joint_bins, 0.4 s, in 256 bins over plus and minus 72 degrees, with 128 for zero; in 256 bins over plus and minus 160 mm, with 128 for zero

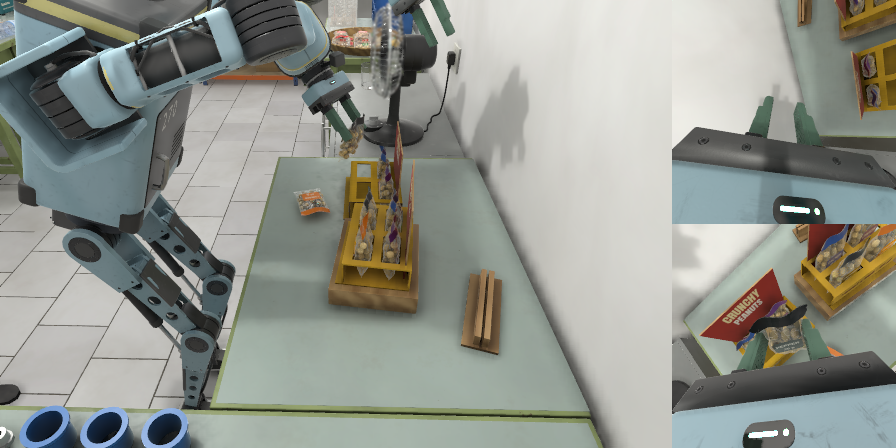R joints 133 4 -110 104 -105 94 -48, 496 -33 192, 56 -36 -74, -55 -83 -1, 47. L joints 125 8 -73 60 84 -76 -73, 659 -23 387, 47 -40 -79, -64 46 -62, 30. Torso joints 451. Base. Camera 474 -924 605, -2 80 -60, 100 2 -1

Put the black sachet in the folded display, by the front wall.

121 119 112 133 82 110 120 108 128 128 128 128 128 128 128 70 128 128 128 128
